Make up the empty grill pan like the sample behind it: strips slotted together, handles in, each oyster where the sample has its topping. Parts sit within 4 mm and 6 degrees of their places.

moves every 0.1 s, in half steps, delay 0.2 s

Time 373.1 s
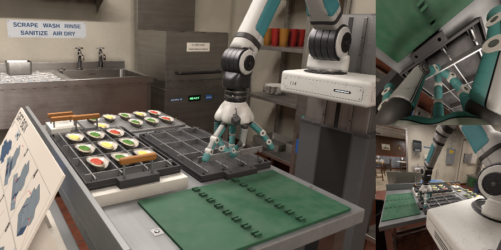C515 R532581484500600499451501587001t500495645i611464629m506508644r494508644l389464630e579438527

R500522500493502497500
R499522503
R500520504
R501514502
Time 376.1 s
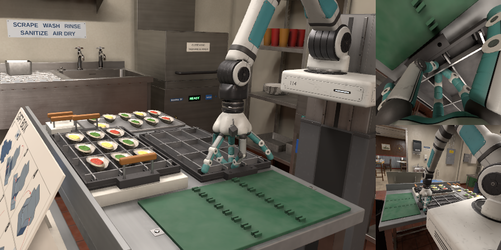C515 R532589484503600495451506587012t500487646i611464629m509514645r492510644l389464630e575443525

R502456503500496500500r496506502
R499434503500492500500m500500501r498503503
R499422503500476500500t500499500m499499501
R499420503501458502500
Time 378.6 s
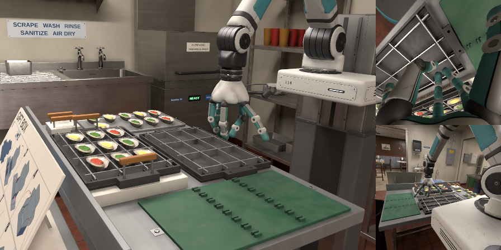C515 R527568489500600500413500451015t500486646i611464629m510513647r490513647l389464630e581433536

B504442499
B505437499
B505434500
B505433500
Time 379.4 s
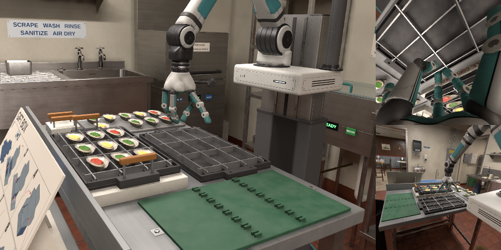C515 R493568530500600500412500452015t500486646i611464629m510513647r490513647l389464630e548433575

B504452500
B503460500
B502470500
R503498501 B501480500
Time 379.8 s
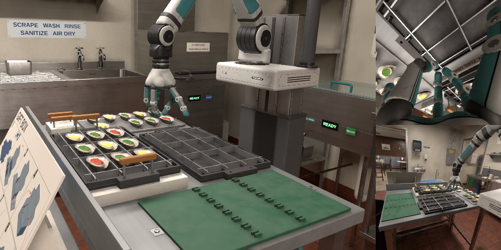C515 R477568548501600500412500452015t500486646i611464629m510513647r490513647l389464630e532432594

B501490500
hold
hold
hold
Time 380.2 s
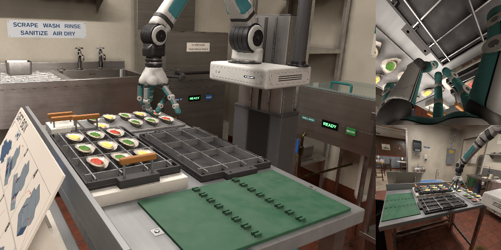C515 R472568554501600500412500452015t500486646i611464629m510513647r490513647l389464630e526432601

hold
hold
R493498504500496500500
R485498502500492500500
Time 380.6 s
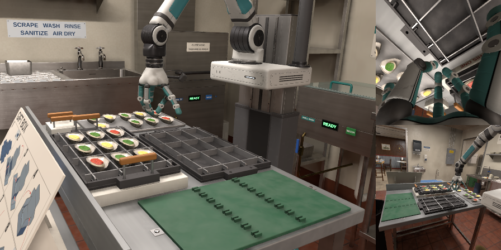C515 R473568553500600500412500452015t500486646i611464629m510513647r490513647l389464630e526432601

R461498505501478502500
R433498506502460503500
R401500507502444503500
R376498509503430505500
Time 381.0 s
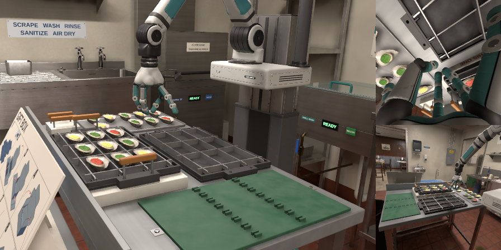C515 R467568554500600501419500441015t500486646i611464629m510513647r490513647l389464630e524434601

R363498510503422505500
R361498511503420505500
R361498511503420508500
R361498511501418509500
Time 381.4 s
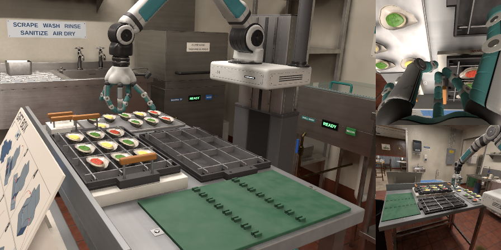C515 R439568555497600502460500408015t500486646i611464629m510513647r490513647l389464630e512443600

R363498510498420508500
R370498510498424508500
R392502508497436507500
R419506506497452507500
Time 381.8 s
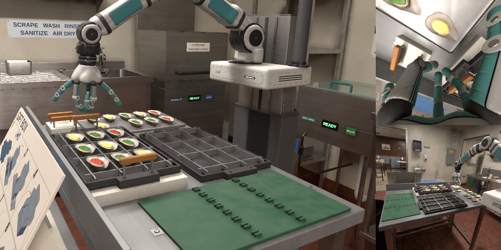C515 R409568558492600498519500402015t500486646i611464629m510513647r490513647l389464630e498457600

R451510504498472504500
R478512502499486503500
R492508503
hold
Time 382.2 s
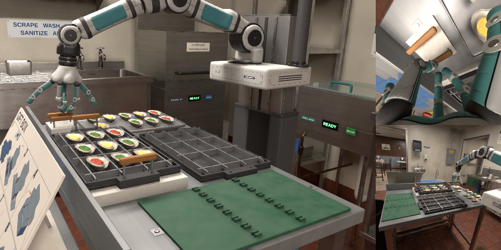C515 R394570559491599494548499412015t500486646i611464629m510513647r490513647l389464630e488472602

hold
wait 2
R502498499
R503496498
hold
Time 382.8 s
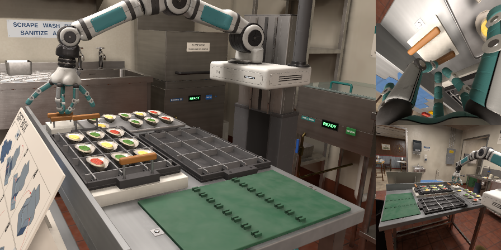C515 R393571559490599494549500413015t500486646i611464629m510513647r490513647l389464630e488474602

hold
hold
Rt500491500m503505500r496505500
hold
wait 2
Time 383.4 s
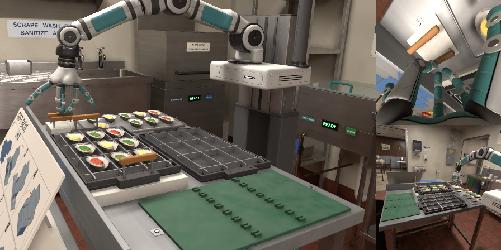C515 R393571558490599494549500413017t500485646i611464629m510514647r490513647l389464630e488474601

hold
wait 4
R501502502
R501508502
R500516504500498500500
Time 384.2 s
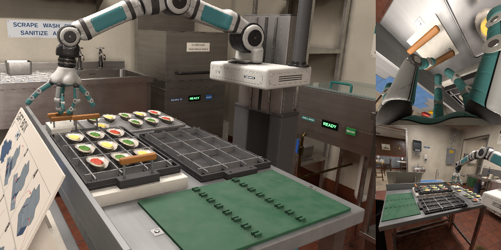C515 R393571558490599494549500413029t500477646i611464629m513518647r487518647l389464630e488474601

R499522506
R500524504
R502522503
R503514501
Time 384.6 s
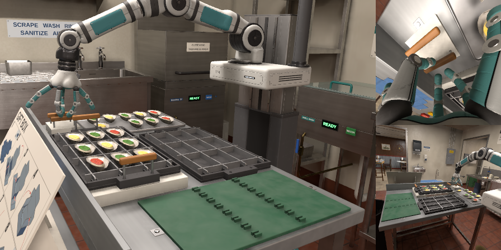C515 R393574559490599494550500413029t500477646i611464629m513518647r487518647l389464630e487476601

R503506501
hold
R501500502
hold
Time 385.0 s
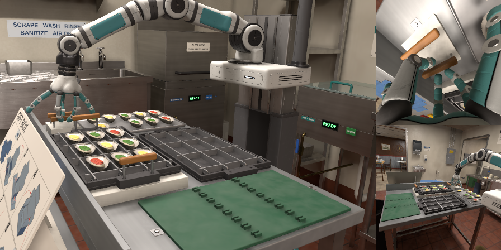C515 R393578559490599494550500413029t500477646i611464629m513518647r487518647l389464630e486478601

hold
Rt500504501m498497500r502498500
hold
Rt500504501r502498500
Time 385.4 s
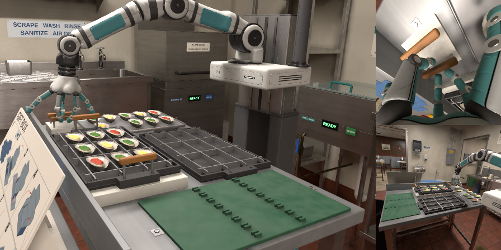C515 R393578559490599494550500413029t500477646i611464629m513518647r487518647l389464630e486478601

Rt500506499m498497500r502497500
Rt500505499m498497500
Rr502497500
Rm498497500
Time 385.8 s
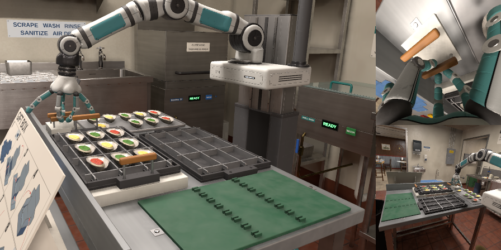C515 R393578559490599494550500413020t500483647i611464629m511515647r489515647l389464630e486478601

Rt500502500m498497500r502497500
hold
Rt500503499m499497500
Rm499497500r502497500
Rt500504498
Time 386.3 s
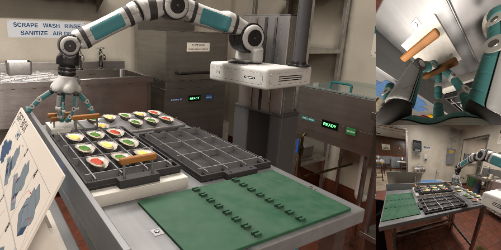C515 R393578559490599494550500413015t500485647i611464629m509513648r491513647l389464630e486478601

Rt500504497m499497500
R502492503m499496499
R502480503t500504497m499495499r501497500
R501458502
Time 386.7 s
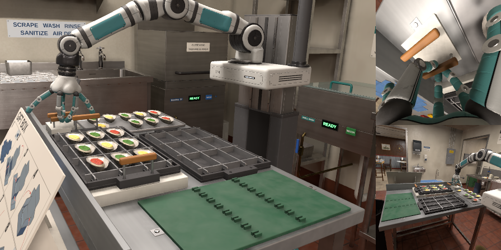C515 R393578559490599494550500413014t500485647i611464629m509512649r491512648l389464630e486478601

R503440501
R511426495
R523424491
R548422475
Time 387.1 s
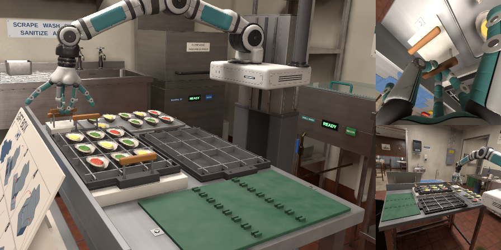C515 R393569559490599494550500413013t500485646i611464629m509512649r492512649l389464630e488474602

R573426462497500499500
R598438446
R615456438499500498500
R623476433498500497500
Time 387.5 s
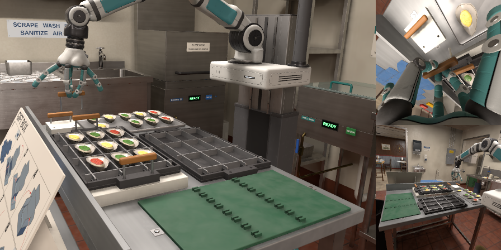C515 R405553552489599493550499413013t500485646i611464629m509512649r492512649l389464630e496459601

R623490433
R623498433
R623498433498500497500
R624498435496500498500
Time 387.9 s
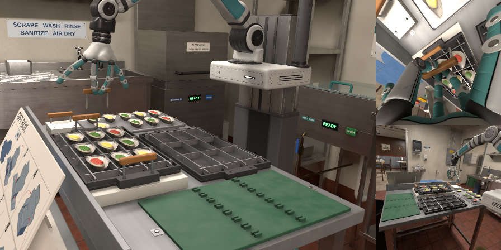C515 R431548536490599492550498413013t500485646i611464629m509512649r492512649l389464630e510445597

R624498435
R624496435498500497500
R623498433498500497500
R623498433496500498500
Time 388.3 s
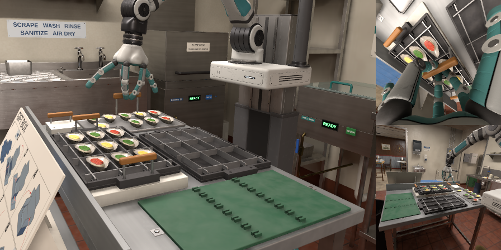C515 R458549521491599491549496413013t500485646i611464629m509512649r492512649l389464630e523438593

R623498433
R621496434496500498500
R623498436
R623500436498500497500
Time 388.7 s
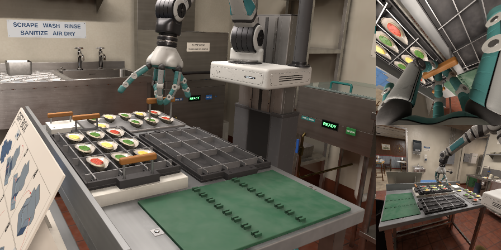C515 R485548505492599489549494413013t500485646i611464629m509512649r492512649l389464630e534435589

R623504433
R623518433496500498500
R620536435
R610558441
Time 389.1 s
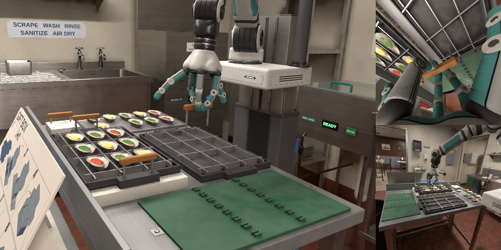C515 R511550489493599488549493413013t500485646i611464629m509512649r492512649l389464630e544437582

R596572450496500498500
R569572464
R543560478
R521538492
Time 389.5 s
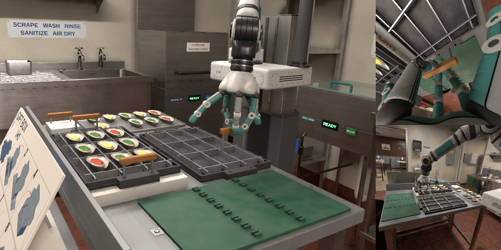C515 R534563476493599486549491413013t500485646i611464629m509512649r492512649l389464630e552445571

R507516500
R500504504
hold
hold
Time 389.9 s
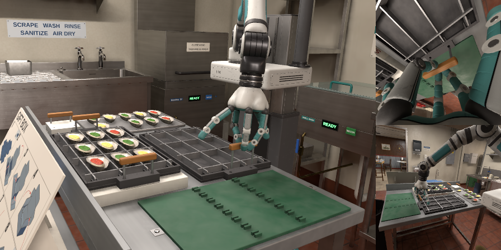C515 R538571474494599486549491413013t500485646i611464629m509512649r492512649l389464630e554450566

hold
hold
hold
R498496504
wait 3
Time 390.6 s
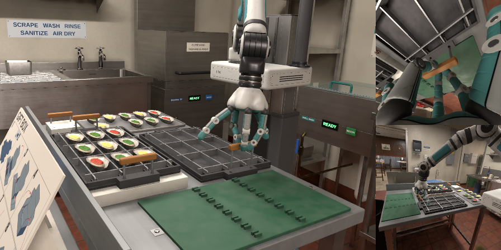C515 R538571474494599486549490413013t500485646i611464629m509512649r492512649l389464630e554450566

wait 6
R500500504
R501502502
R501504502502502499500
hold
R500500504
R500502504
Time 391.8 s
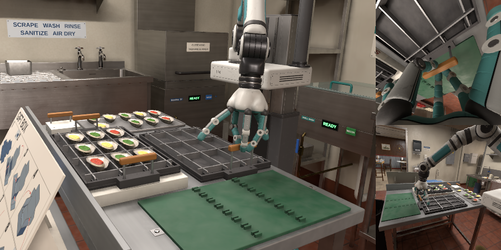C515 R538572474494599486548491413013t500485646i611464629m509512649r492512649l389464630e553451566

R499504503
R499508503
R499508503
R502506503
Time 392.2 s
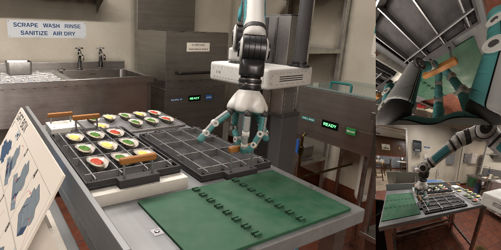C515 R538573474494599486548491413013t500485646i611464629m509512649r492512649l389464630e553451565

R502502503
hold
R499498503
hold
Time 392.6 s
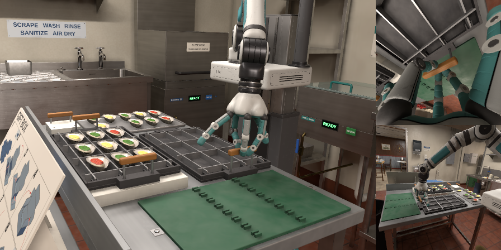C515 R538575474494599487548491413013t500485646i611464629m509512649r492512649l389464630e553452565

hold
R501500502
R501502502
R499508503
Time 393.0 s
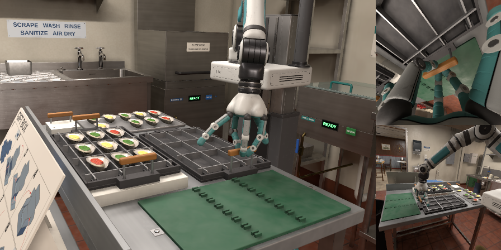C515 R538575474494599486548491413013t500485646i611464629m509512649r492512649l389464630e553452565

R499512503500502500500
R501510502501502502500
R501506502
hold
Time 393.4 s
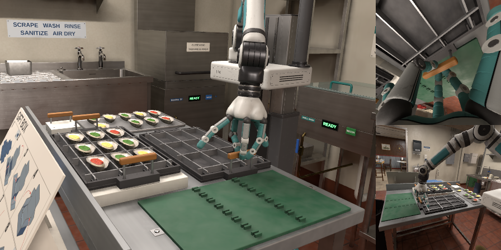C515 R537577474494599487547491412013t500485646i611464629m509512649r492512649l389464630e553453564

hold
Rt500496499m502503500r498503500
hold
Rt500495499
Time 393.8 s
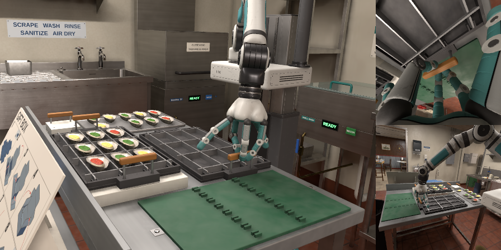C515 R538578474493599487547492412013t500486646i611464629m509512649r492512649l389464630e553454563

Rt500494500m502503500r498503500
Rt500496501m502503500r498502500
Rr498502500
Rm502503500r498502500
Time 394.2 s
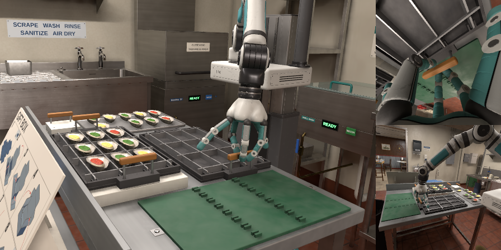C515 R538578474493599487547492412022t500479645i611464629m511515649r490515649l389464630e553454563

Rt500500501m502503500r498502500
Rr498502500
Rm502503500r498502500
Rr498502500
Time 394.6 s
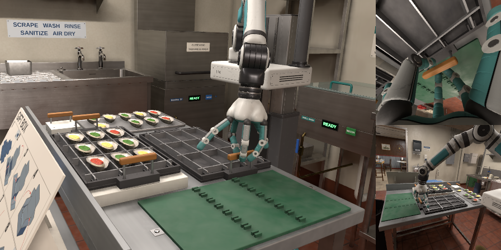C515 R538578474493599487547492412028t500478646i611464629m513518649r488517649l389464630e553454563

hold
Rm500501499r499501499
Rm500500499
Rm499498498r501499498
R499490503
R499480503
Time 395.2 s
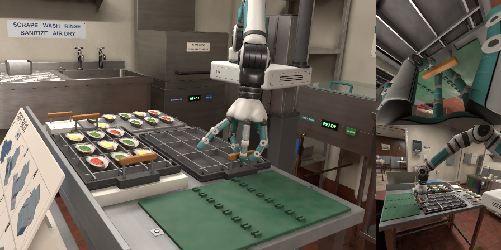C515 R538578474493599487547492412031t500478647i611464629m514520648r486519648l389464630e553454563

R500460504
R497442507
R485434514
R465442524
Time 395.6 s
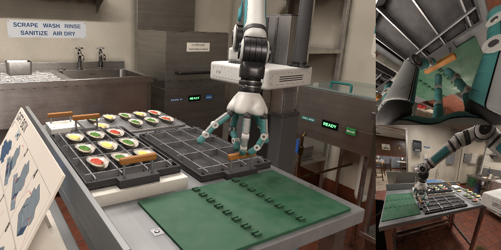C515 R537572474493599487547492412029t500478647i611464629m514518647r487518647l389464630e553452565

R438462541
R414480555501500502500
R396492567
R387496575
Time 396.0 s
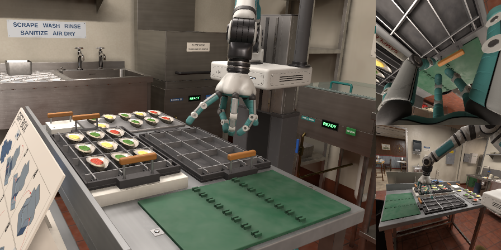C515 R527562481493599487547492412029t500478647i611464629m514518647r487518647l389464630e551445572

R381498578503500501500
R380498579
R380498577502498503500
R380498577502498503500
